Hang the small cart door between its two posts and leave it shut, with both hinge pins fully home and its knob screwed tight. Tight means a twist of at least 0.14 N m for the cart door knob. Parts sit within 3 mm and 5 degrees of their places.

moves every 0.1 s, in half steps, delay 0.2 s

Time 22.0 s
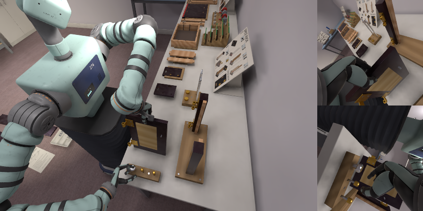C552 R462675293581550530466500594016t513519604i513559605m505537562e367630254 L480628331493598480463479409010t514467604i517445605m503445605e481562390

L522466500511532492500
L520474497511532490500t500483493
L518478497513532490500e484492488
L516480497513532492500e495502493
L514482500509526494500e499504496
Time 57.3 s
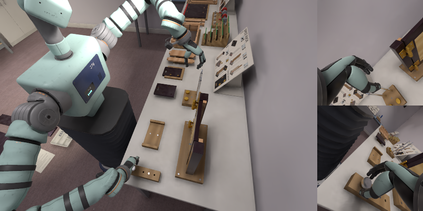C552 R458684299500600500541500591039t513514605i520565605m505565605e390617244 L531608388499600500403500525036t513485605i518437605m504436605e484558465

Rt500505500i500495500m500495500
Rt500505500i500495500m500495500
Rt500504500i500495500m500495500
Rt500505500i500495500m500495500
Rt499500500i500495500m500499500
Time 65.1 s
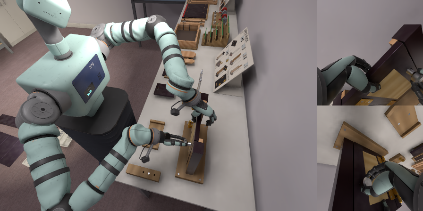C552 R517643312597503475518562576022t514521605i520555605m505556605e423627254 L534629327500600500403500525036t512485605i518437605m504436605e493572405

R502500502441498514500t500499500i500502500m500502500e546452497
R503498504408498523500t500498500i500503500m500502500
R501498504403498526500t499496500i500505500m500504500
R500498502401500526500 Lt502486497
R500498500401500524500
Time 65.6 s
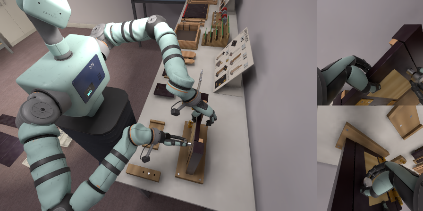C552 R517643312597502476509589544029t514518605i520559605m506560605e433619256 L535629327500600500403500525037t513486605i518437605m504436605e493572405

R500496502401498526500t499500500
R500496502401500526500
R500498502401500524500
R501498504405500524500
R501498504420500521500 Lt502485497
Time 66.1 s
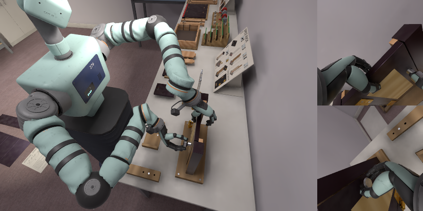C552 R517643312597501476487588453034t513516605i521562605m505562605e452614270 L534629328500600500403500525037t513486604i518437605m504436605e493572405

R500498502438500516500
R499500504445498513500e519502529
R499502508442496515500e552418556
R501502506428498520500e575352603
R502496498414500522500t500504500i499496500m500497500e563362642
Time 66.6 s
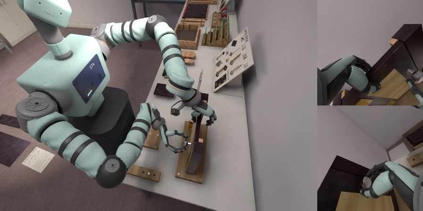C552 R517644313597502477478539410033t513516605i521562605m505562605e462608283 L534629327500600500403500525036t513485604i518437605m504436605e493572405

R499494496408502523500t500506500i499495500m500495500e541410664
R499490496424502516500i500499500
R499492496498504500500t500505500i500501500m500495500e502476538
R500498498570504485500t500502500m500501500e493486442 Lt500485498
R500502498600502478500t501507498i500495499m500497499
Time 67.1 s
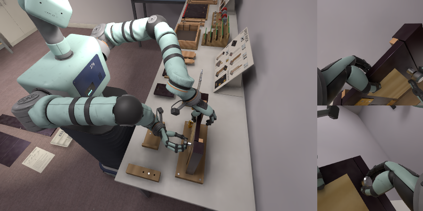C552 R517643312597501476476482405026t512521605i520561605m505558605e472586313 L535629328500600500403500525036t514485604i518437605m504436605e493572405

R500502498605502475500t502513496i499491498m500493497 L504496497500500500500t499485498
R500498500607502475500t502518494i499489498m500492497
R498498500605502475500e454512388
R498498498605502473500t504518495m499494498
R498498498605500473500t504517495
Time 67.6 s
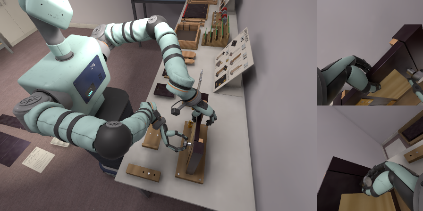C552 R518643312597502475481573435022t511523604i520557605m506556604e464586284 L534628328500600500403500525036t513485605i518437605m504436605e493572405

R498500498605500473500 L504498501
R500500498605500475500 Lt500485497
R500500500605500475500
R498500500605500473500
R498502500605500473500
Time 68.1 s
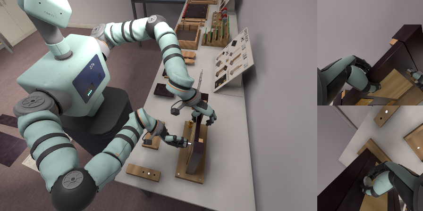C552 R518643312597502475505596528021t510523604i520557605m505556604e444594259 L534628328500600500403500525036t513485605i518437605m504436605e493572405

R500502500605500473500t504512497i499495499m500496499
R500502502605500473500t501504500i500499500m500499500 Lt501485496
R498502502594500477500t500499500i500501500m500501500
R498502500554500485500t500499500i500501500
R500502500519500493500t501498500i500502500m500502500
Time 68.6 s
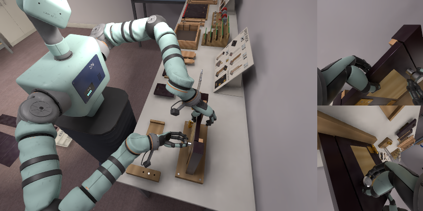C552 R518643312597503475523528593023t509521604i520557605m505557605e421620250 L534629327500600500403500525036t512485604i518437605m504436605e493572405

Rt501498500i500503500m500502500
Rt501496500i500504500m500503500 Lt502485497
Rt500497500i500502500
R501498504486498504500t501497500i500501500
R501498506447498513500t502499500
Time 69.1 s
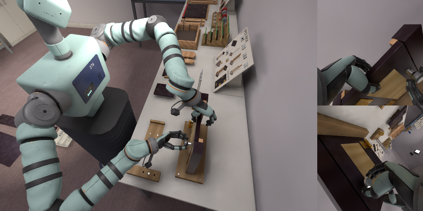C552 R518643312597502475524520595031t510518604i520562605m505561605e418625251 L534629327500600500403500525036t512485604i518437605m504436605e493572405

R501498504410498523500
R500498500397500527500t502500500m500501500
R500498498395500527500
R500498500395498529500 Lt502485498
R500498502395500529500
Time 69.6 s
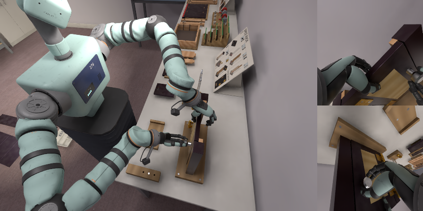C552 R517643312597500476513584553033t512517604i520562605m505562605e437598254 L534629328500600500403500525036t513485604i518437605m504436605e493572405

R501498504395500529500
R501498504395500527500e581466590
R501498504395500527500
R501498504395500527500
R501500504395500527500
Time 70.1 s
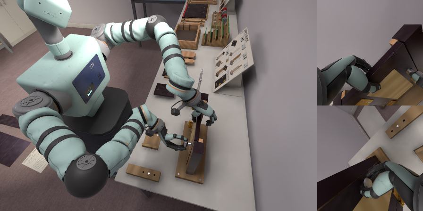C552 R517643312597502476488590458033t512517604i520562605m505562605e459587276 L534628327500600500403500525037t513486605i518437605m504436605e493572405

R501498504395500525500
R501498504395498525500
R501500506397498527500t500504500i500496500m500497500e531500617
R499502504397500527500t500505500i500495500m500496500e522496636
R501498504422500519500i500495500m500496500
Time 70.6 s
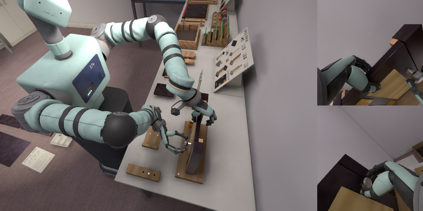C552 R518643312597502476476508403032t512517604i520561605m505562605e470586304 L534629328500600500403500525036t513485605i518437605m504436605e493572405

R501496504502500498500t500499500i500494500m501496500
R498502500574502482500t500499500i500496500m501496500 Lt501484497
R498502498603504475500t501504499i499497499m500498499
R500500498605502475500t501512497i499495498m500496498e475502384 Lt500485497
R500498500605500475500t502519495i498492497m499494497e462512375
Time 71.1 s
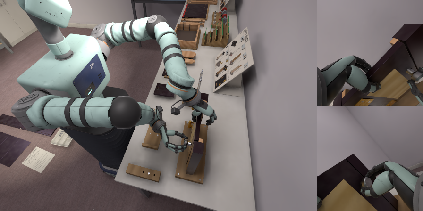C552 R517643312597502475475523406025t512519604i521556606m506557605e470583303 L534629328500600500403500525036t513485605i518437605m504436605e493572405

R500498500605502473500
R500498498603502473500i498491498
R498500500603500473500t505516496
R500498500605500473500
R500500500605500475500i499490497
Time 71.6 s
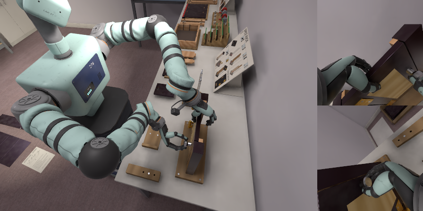C552 R518643312597501475491595471022t510522604i520556605m505556604e457586274 L534629328500600500403500525036t513485605i518437605m504436605e493571405

R500500500605500475500
R500500500605500473500
R500500500603500473500
R500502500605500475500t503511497i499493498m500497499
R500502502605500475500t500502500i500498500m500499500 Lt501486498
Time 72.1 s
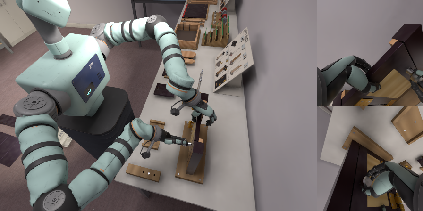C552 R518643312597502475515575564021t511522604i521556605m505555604e435600253 L534629327500600500403500525036t512485605i518437605m504436605e493572405

R498502502578500479500t500499500i500501500m500501500
R500502502498500498500t500499500i499502500m500502500
R501502504428498518500t501498500i499502500m500502500
R501502504401498526500t500498500i500502500m500503500
R500502500395498527500t500497500i500503500m500503500
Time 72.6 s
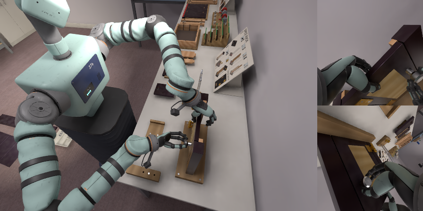C552 R518643312597501476520555581026t511520604i520558606m505557604e428608251 L534628327500600500403500525036t512485605i518437605m504436605e493572405

R500500500393498529500m500501500
R500500502393500529500t501498500i500503500m500501501
R499500504395500527500m500501501e589452585
R501500504395500527500m501502501
R501498504393500527500t501500500 Lt502486497
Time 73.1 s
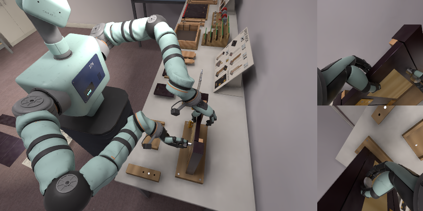C552 R518643312597501476498600497032t511517604i521562606m505560605e451588266 L534629327500600500403500525036t512485605i518437605m504436605e493572405

R501498504395500527500
R499500504395500527500m500501500
R499500504395500525500
R501500504395500525500i499499500
R501500504395500527500t500504500i499494500m500496500
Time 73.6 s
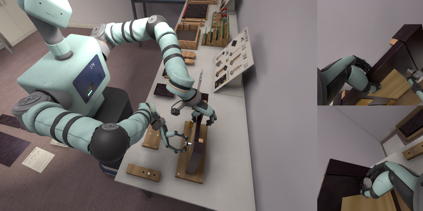C552 R518643312597502476478547415033t512517604i521563606m505562605e467584293 L535629328500600500403500525036t513485605i518437605m504436605e493572405

R499500504395498527500t500505500m500495500
R499500504408498523500i500494499m500495500 Lt500486497
R501498504449500510500t500501500i500493499m500495500
Ri500498500m500499500
Rt501507498i500496499m500496498 Lt500486498
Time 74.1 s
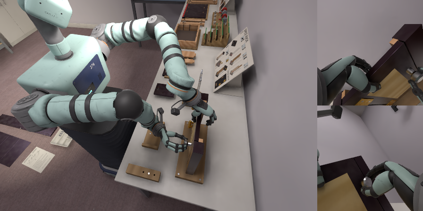C552 R518643312597502476478465409025t513520604i520557605m505558606e472586319 L534629328500600500403500525036t513485604i518437605m504436605e493572405

Rt501514496i499494498m500494497
Rt501514496i499493498
Rt501511497i499494498
R498502500t501510498
hold
Rt500511497i499493498
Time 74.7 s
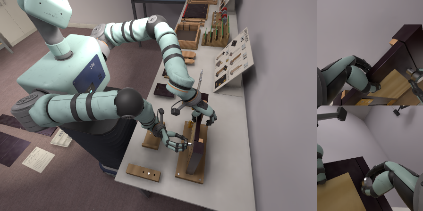C552 R518643312597501476478465409022t513522604i520556605m506557605e472586320 L535628328500600500403500525036t513485605i518437605m504436605e493572405

Rt500513497i499492498m499493498
Rt500515496i498491498m499492497
hold
R498500500531500493500m500492497
R498502500576502484500e495490416 Lt500487497
R498502500599502476500e487498385
R498500498605502473500
R498500498605502475500
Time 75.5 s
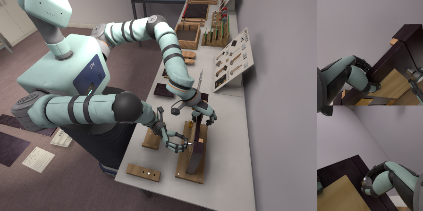C552 R518643312597502475475502403022t514523604i520557606m505557605e470585305 L535628328500600500403500525036t513485605i518437605m504436605e493572405

R500500498605502475500t499516495m500495498
R500500498607502473500 Lt500486498
R498500498607502473500
R500500498605500473500
R500500500605500473500
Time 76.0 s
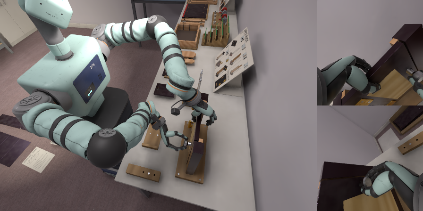C552 R518643312597502475486587452022t512521604i520555605m505555604e459586276 L534629328500600500403500525036t512485604i518437605m504436605e493572405

R498500500607500475500
R500500500607500475500t504518495i499494498m500496499
R500498500605500473500
R498498500605500473500t505516496m500496499 Lt502486498
R500500502605500473500t502507499i499497499m500498499
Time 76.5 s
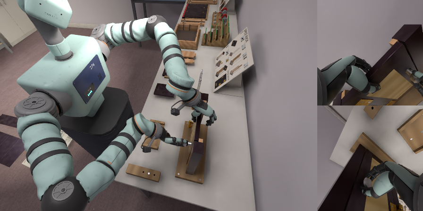C552 R518643312597502475511587548022t510521604i520554605m505555604e437598254 L534628327500600500403500525036t511485604i518437605m504436605e493572405

R500500502603500473500t499499500i500499500m500499500
R498500500541500489500t499498500i500501500m500501500
R498500500455498509500t500498500i500501500m500502500 Lt503486498
R502498502410498521500t500498500i500502500m500501499e575376512
R502498500397498527500t500497500i500504500m500503500
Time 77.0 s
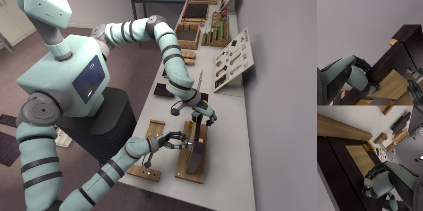C552 R517643312597502475522539590025t509519604i520556605m505557605e426612250 L534628327500600500403500525036t512485605i518437605m504436605e493572405

R500498502393498527500t500497500
R498498502393500527500t500498500i500504500
R500496500395500529500t501500500i500503500m500502500
R500498502395500529500t502501500
R501498504395500527500
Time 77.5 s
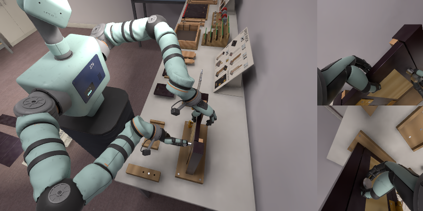C552 R517643312597501476503599516032t510515604i520560605m505560605e449589264 L535628327500600500403500525037t513486605i518437605m504436605e493572405

R501496504395500527500t502501500 Lt502486497
R501496504395500527500
R501498504395500525500m500501501
R500498502395498525500
R500498502395498525500i500499500m500500501
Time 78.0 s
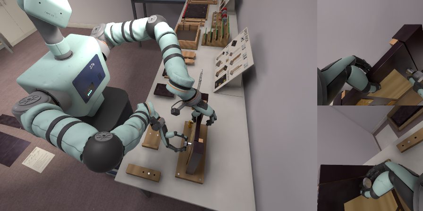C552 R517643312597502476480565426033t512516604i520562605m505561605e466585291 L535629328500600500403500525037t513486605i518437605m504436605e493572405

R501500504395500525500t501505500i500495500m500495500
R501500504399500524500
R501498504461500510500i500495500m500494500 Lt501485497
R498498502545502489500t500504500m500495500
R498500498592502477500i500499500m500499500
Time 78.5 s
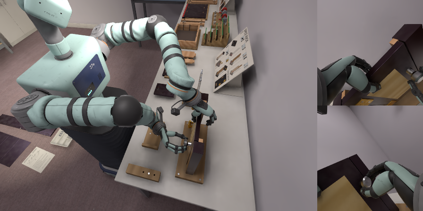C552 R518643312597502476477475406026t513520604i520559606m505558605e472586315 L535629328500600500403500525037t514486605i518437605m504436605e493572405

R500500498605502475500t501504499i499497499m500497498
R500498500605502475500t502511497i499494498m500495497e469506385
R500498500605502473500t502517495i499491497m500492497
R500498500605502473500 Lt500485497
R500498498605500473500t503517495i499492498
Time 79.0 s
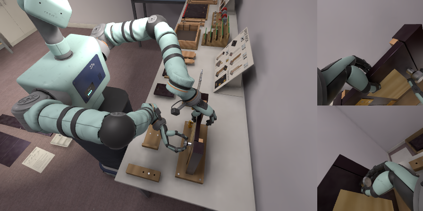C552 R518643312597502475479559422022t512521604i520556605m505555604e465585287 L534629328500600500403500525036t513485604i518437605m504436605e493572405

R500498498605500473500
R498500498605502475500 Lt500485498
R498500498605502475500t505517496
R500500498605500473500
R500502498605500473500
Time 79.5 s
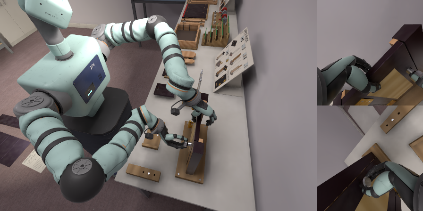C552 R518643312597502475500599510021t509521604i520555605m505554605e447591261 L534628328500600500403500525036t513485605i518437605m504436605e493572405

R500502498605500473500t506515496i499493499m500494498 Lt499486497
R500502500605500473500t503507498i499497499m500497499
R500502502603500473500t500499500i500500499m500501500
R500504498572500482500i500501500
R498504498529500493500t500499500i500502500m500502500
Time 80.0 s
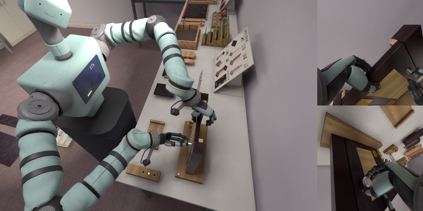C552 R518642313597502475522542588022t510521604i520556605m505554605e423617250 L534628327500600500403500525036t512485605i518437605m504436605e493572405

Rt501498500i500502500m500501500 Lt502486497
R500502502t500496500i500504500m500503500 Lt502486498
Rt500496500i500503500
R500500502498500500500m500503499
R501498504465500508500t501499500
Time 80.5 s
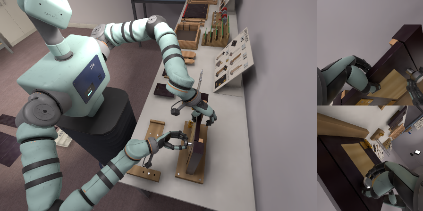C552 R518643312597502476523521595029t509518604i521560605m505559605e419624251 L534629327500600500403500525037t512485605i518437605m504436605e493572405

R501498504424498518500t502500500i500501500m500501500
R502498502401498526500t503500500
R502498500395500529500m500501501
R500498500395500529500e588408553 Lt502486497
R500498502395498529500t501501500
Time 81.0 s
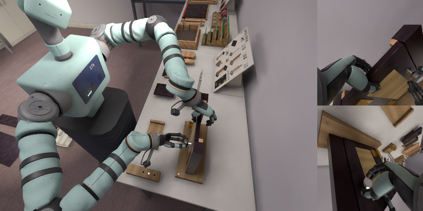C552 R518643312597501476516572567033t511516604i521561605m505561605e436599253 L534628327500600500403500525037t512486605i518437605m504436605e493572405

R500498502395498527500
R499500504395500527500
R501498504395500527500
R501498504395500527500e570480606 Lt502486498
R501498504395500527500
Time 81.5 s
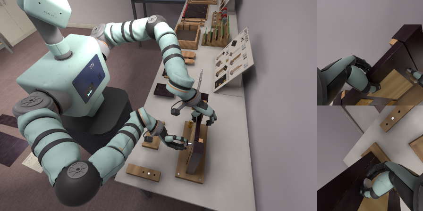C552 R517643312597501476492596474033t512516604i521562605m505562605e457586274 L534629327500600500403500525037t512486604i518437605m504436605e493572405

R501498506397500525500
R501500506397500525500
R501500504397500525500t500501500i499499500m500498500
R499500504397498525500t500504500i499496500m500495500
R499500504403498524500
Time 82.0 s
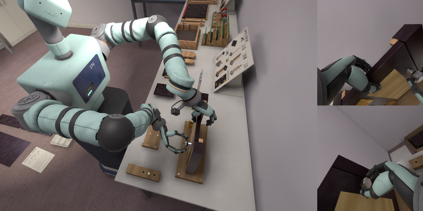C552 R518643312597502476476526406033t513517604i521562605m505562605e470584303 L535628328500600500403500525037t513486605i518437605m504436605e493572405

R501500504469500507500t500504500i500496500m500495500 Lt501485497
R500500502553502487500t500501500i500496500m500495500e495498444
R498500498596504478500t500503500i500499500m500498499
R498500498605502475500t501509498i499496499m500495498e478504386
R500500500605502473500t502517496i499494498m500494497
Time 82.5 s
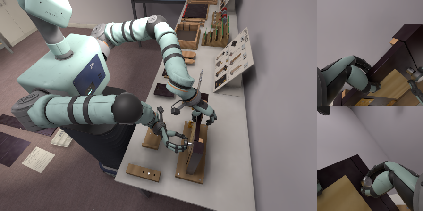C552 R518643312597502475475504403025t513520604i520558605m505557606e470584304 L534628328500600500403500525036t514485605i518437605m504436605e493572405

R502498500605502473500t503517495i499494498m500494497
R500498500605502473500t504518495i499492498m500494498
R500498498605500473500 Lt500485497
R500500498605500473500m500493498
R500500498605500475500
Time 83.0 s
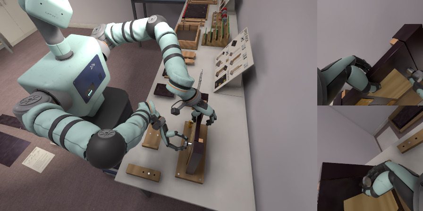C552 R518643312597502475487588454021t511522604i520557605m505554604e458586275 L534629328500600500403500525036t514485605i518437605m504436605e493572405

R500500498605500475500 Lt499486497
R500500498605502473500
R500502498603502475500 Lt499486498
R500502498603500475500t505515496i499493498m500495498
R500504500605500473500t502506499i500497500m500498500
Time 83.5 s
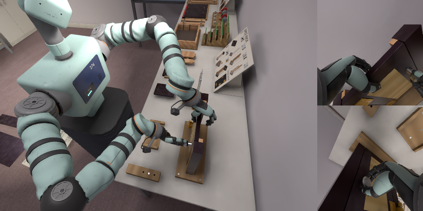C552 R518643312597502474512586550021t511521604i520556605m505554604e437598254 L534628327500600500403500525036t513485604i518437605m504436605e493572405

R500504500599500474500t500499500i500501500m500501500
R500506498533500491500t500499500
R500506500449498512500t501499500i500502500m500502500
R502502502406498523500t501498500i500502500m500501500
R502500500397498527500t500497500i500504500m500503500
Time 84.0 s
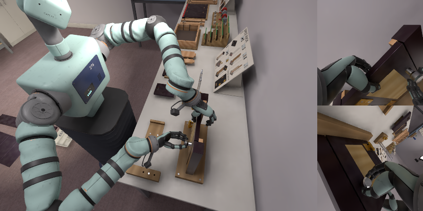C552 R518643312597501475522540589025t510519604i520557605m505557605e427611250 L534628327500600500403500525036t511485605i518437605m504436605e493572405

R500500502395498529500t500497500i500502500m500502499e588406553 Lt502486497
R498500502393500529500m500502499
R498498502393500527500t501499500i500501500m500503500
R499500504393500529500t501500500
R501500504395500527500
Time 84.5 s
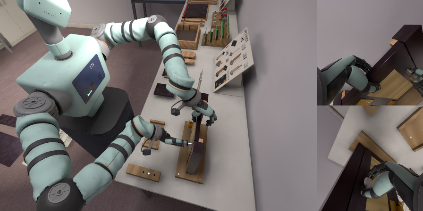C552 R518643312597501476503599514031t511516604i520560605m505559604e449588264 L534629327500600500403500525037t512485605i518437605m504436605e493572405

R501498504395500527500t501500500i500501500
R501498504395500527500
R501500504395500527500
R499500504395500525500
R499500504395498525500t500502500i500499500m500499500
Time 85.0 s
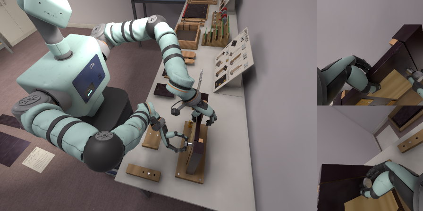C552 R518643312597502476480563425033t512516604i520562605m505561605e466585291 L534629327500600500403500525037t512486605i518437605m504436605e493572405

R501500504395498527500t500505500i500496500m500496500
R501498504397500525500
R501498504432500515500t500504500i500496500m500496500
R500498502475500506500t500501500i500496500m500496500
Rt500498500i500501500m500498500 Lt501486498
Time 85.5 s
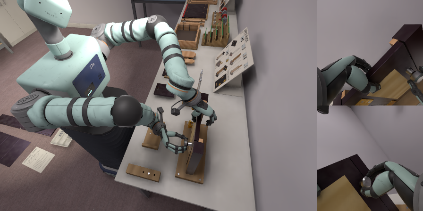C552 R518643312597502476477470407026t513520604i520559605m505558605e472587319 L534629328500600500403500525037t513485605i518437605m504436605e493572405

Rt501505499i499498499
Rt501513497i499496499m500497499
Rt501518495i499492498m500493497
Ri499492498 Lt501485498
R498498500519500495500i499491498m500492497
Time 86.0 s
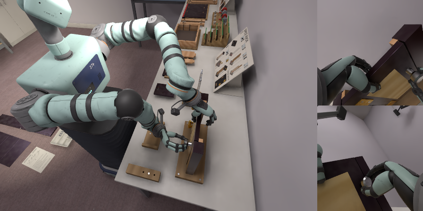C552 R518643312597502476478465409023t513522604i520558605m505556605e472587319 L535628328500600500403500525037t513486605i518437605m504436605e493572405

R498500500563502486500
R498500500594502477500t502515496
R498498498603502473500e479496382
R498498498605502475500 Lt500485497
R500500498605502473500
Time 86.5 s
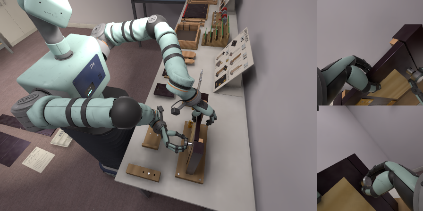C552 R518643312597502475475517405022t513522604i520557605m506556605e470585301 L535628328500600500403500525037t513486605i518437605m504436605e493571405

R498500500603500473500
R498500500603500475500
R500500498605502475500 Lt500486497
R500500498605502473500t503517495m499494498
R498500498605500473500
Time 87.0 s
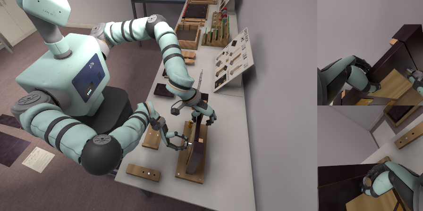C552 R518643312597502475489593465022t512521604i520556605m506555604e456587273 L534628328500600500403500525036t513485605i518437605m504436605e493571405

R498500498605500475500
R500502500605500475500
R500502500605500473500
R498502500605500473500t503510498i499496499m500497499 Lt501487497
R500502502605500473500t500501500i500499500m500499500
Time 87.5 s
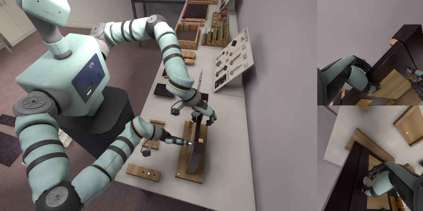C552 R518643312597502475514579560022t511521604i520556605m505555605e434601253 L534629327500600500403500525036t512485605i518437605m504436605e493571405

R498502500564500484500t500499500i500501500m500501500
R498502500481498505500t500499500i500502500m500502500
R503502504420498519500t501498500i500502500m500501500
R502500502399498524500t500498500i500503500m500502500
R500500500395498527500t500497500i500503500m500503500 Lt502486498
